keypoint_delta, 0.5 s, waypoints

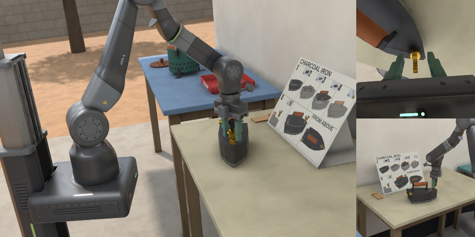R 125 558 1250, 0 100 0, 63 0 -78, 46. Camera 1469, -4 36 93, 99 10 0

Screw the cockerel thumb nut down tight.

R501499501471501436527501563
